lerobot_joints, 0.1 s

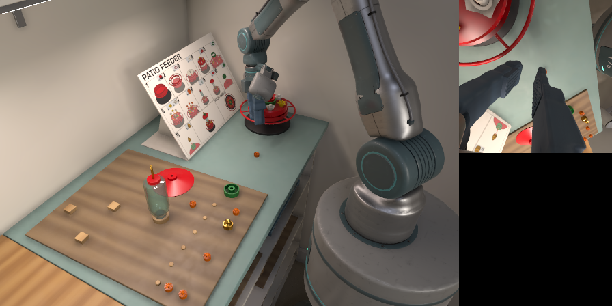R joints 30 30 104 3 60 -79, 445 -228 98, -19 17 -97, -70 66 26, 22. Torso joints 180. Base. Camera 64 645 694, 39 -69 -61, -88 -48 -1
{"j1.pos": 30.4, "j2.pos": 30.4, "j3.pos": 104.4, "j4.pos": 3.4, "j5.pos": 59.7, "j6.pos": -79.1, "grip.pos": 24, "t1.pos": 179.8, "forward.pos": 0.0, "left.pos": 0.0, "turn_left.pos": 0.0}

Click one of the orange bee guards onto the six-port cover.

{"j1.pos": 27.5, "j2.pos": 30.4, "j3.pos": 111.2, "j4.pos": 5.0, "j5.pos": 52.7, "j6.pos": -77.0, "grip.pos": 24, "t1.pos": 179.8, "forward.pos": 0.1, "left.pos": 0.0, "turn_left.pos": 0.0}
